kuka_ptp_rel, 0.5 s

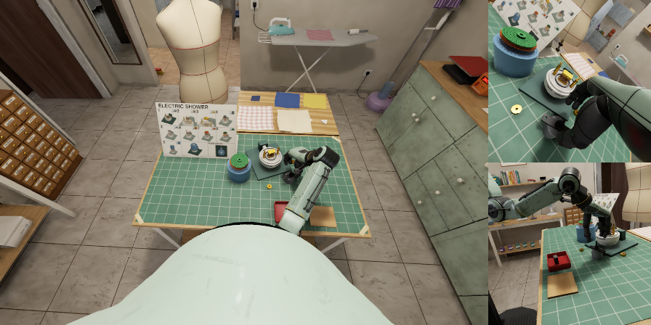R joints 31 22 87 28 -85 -49, 633 -206 972, -1 0 -100, 93 36 0, 64, tips 19 15 149, 31 97 150, 8 97 150, -13 48 79. Torso joints 780. Camera 103 3 1750, 58 3 -81, 5 -100 0

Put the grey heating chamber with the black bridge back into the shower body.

PTP_REL {A1 0.20, A2 -0.51, A3 -2.58, A4 0.26, A5 2.62, A6 -1.64}
GRIP(64.4)
